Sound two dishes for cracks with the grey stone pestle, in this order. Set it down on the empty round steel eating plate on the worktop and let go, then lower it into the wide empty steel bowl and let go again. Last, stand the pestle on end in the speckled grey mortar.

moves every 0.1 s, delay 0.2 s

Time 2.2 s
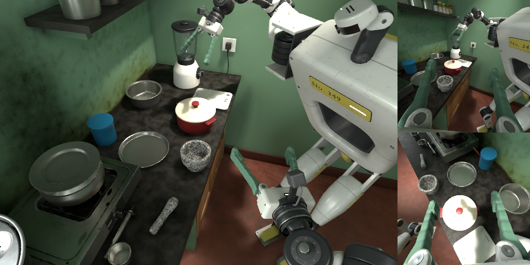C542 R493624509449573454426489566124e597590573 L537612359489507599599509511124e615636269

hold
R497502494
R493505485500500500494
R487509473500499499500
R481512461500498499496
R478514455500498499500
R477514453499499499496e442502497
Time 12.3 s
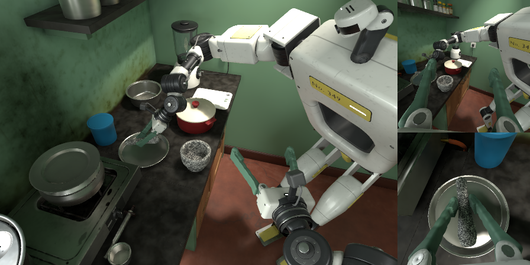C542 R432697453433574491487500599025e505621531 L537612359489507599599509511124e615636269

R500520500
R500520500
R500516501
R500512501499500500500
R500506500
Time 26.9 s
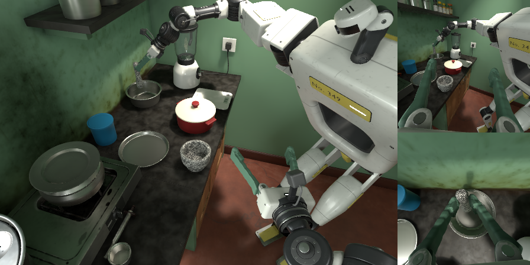C542 R423655547431572504506500600025e548586567 L537612359489507599599509511124e615636269

R531497453500482500500
R531498452500482500500
R531500452500481500500e513496503
R531500452499481500500
R531500452499481500500
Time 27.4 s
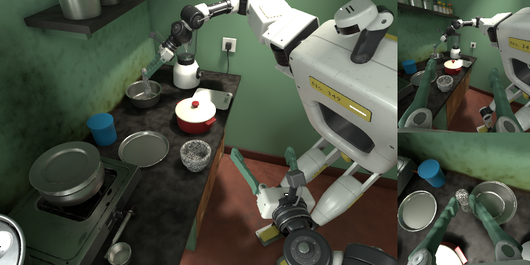C542 R439653521432571482473499596025e557581569 L537612359489507599599509511124e615636269

R531500452500482500500
R531500452499482500500
R531500452499481500500e500504501
R531500453499481500500
R531500453499482500500
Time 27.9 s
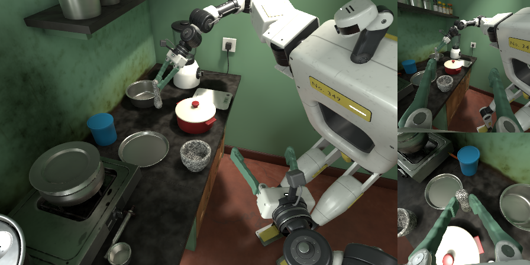C542 R456653495442571460443499582025e559580570 L537612359489507599599509511124e615636269

R532501452499482500500
R532500452500482501500
R532500453500482500500
R532500454499482500500e480516495
R531500454499482500500e477518495
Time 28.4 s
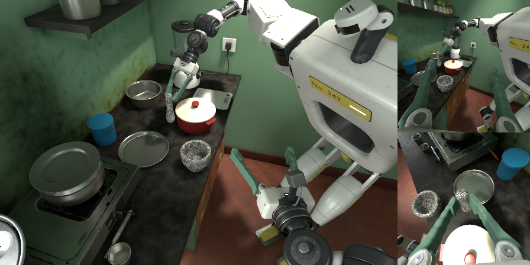C542 R474654467461571442417499555025e553583569 L537612359489507599599509511124e615636269

R531500454499482500500
R532501454499482500500
R530500455499482500500
R525500462499485500500
R519500472499489500500
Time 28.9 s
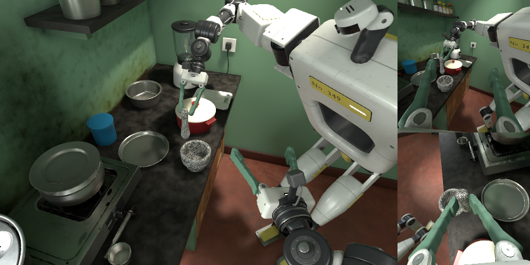C542 R490654444480570432404499527025e537593563 L537612359489507599599509511124e615636269

R511499485499494500500
hold
R501499500
hold
R500499500
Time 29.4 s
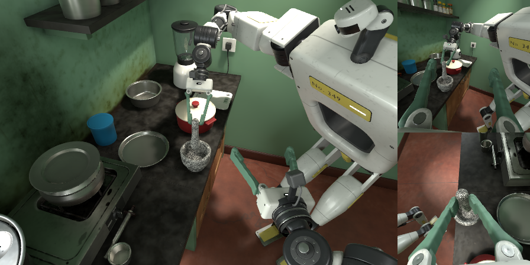C542 R496654434490570429401500514025e530598559 L537612359489507599599509511124e615636269

hold
R500505500
R500516500
R500525500
R500528500
R500529501
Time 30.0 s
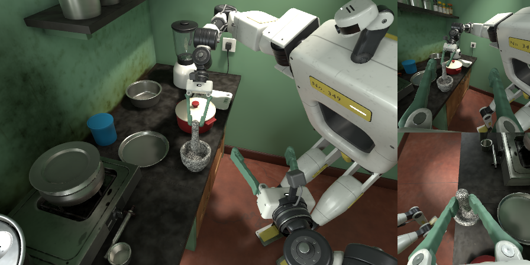C542 R496661434490570429401500514025e530599559 L537612359489507599599509511124e615636269

R500529501
R500525501
R501518501
R501509500
R501503500
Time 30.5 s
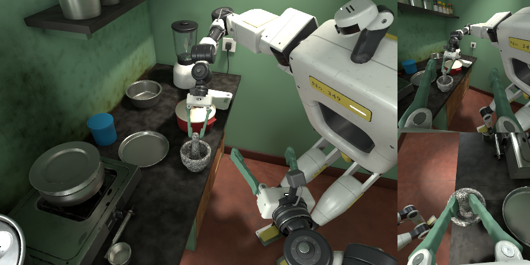C542 R496674434489570429401499514025e529602558 L537612359489507599599509511124e615636269

hold
hold
hold
R500503500501500499537
hold
hold
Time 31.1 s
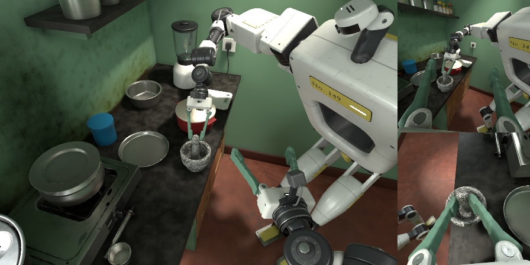C542 R496675434489569429401499514024e529602558 L537612359489507599599509511124e615636269

hold
hold
hold
hold
hold
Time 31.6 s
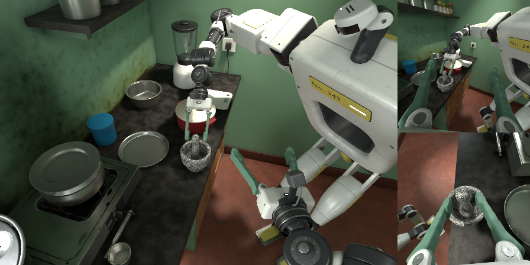C542 R496676434490570429401500514062e528603558 L537612359489507599599509511124e615636269

R500493504500500500503
R501482511
R503470518500499500516
R504460523
R503452522500500500534e529475514
